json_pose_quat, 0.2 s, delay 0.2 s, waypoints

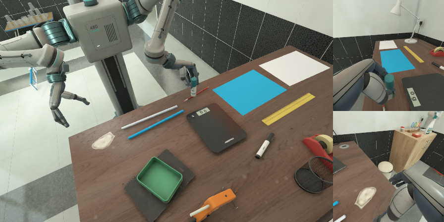R 459 -260 132, 30 36 -89, 43 -88 -21, 93, tips 15 -10 122, 21 103 119, 4 105 123, -13 105 119, -28 102 98. L 569 231 118, 57 7 -82, 13 -99 0, 19, tips 15 -30 122, 21 -64 123, 4 -65 123, -12 -59 120, -27 -61 108. Camera 1042 -136 624, -60 28 -75, 50 86 -8
{"right": {"position": [0.459, -0.260, 0.132], "rotation": [0.150, -0.951, -0.198, -0.187], "gripper": 0.093, "thumb": [0.015, -0.010, 0.122], "index": [0.021, 0.103, 0.119], "middle": [0.004, 0.105, 0.123], "ring": [-0.013, 0.105, 0.119], "little": [-0.028, 0.102, 0.098]}, "left": {"position": [0.569, 0.231, 0.118], "rotation": [0.019, -0.952, -0.060, -0.298], "gripper": 0.019, "thumb": [0.015, -0.030, 0.122], "index": [0.021, -0.064, 0.123], "middle": [0.004, -0.065, 0.123], "ring": [-0.012, -0.059, 0.120], "little": [-0.027, -0.061, 0.108]}}

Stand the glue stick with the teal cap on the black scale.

{"right": {"position": [0.460, -0.260, 0.132], "rotation": [0.150, -0.950, -0.201, -0.187]}, "left": {"position": [0.669, 0.226, 0.124], "rotation": [0.021, -0.952, -0.062, -0.299], "gripper": 0.004, "thumb": [0.017, -0.044, 0.117], "index": [0.020, -0.057, 0.121], "middle": [0.004, -0.062, 0.122]}}
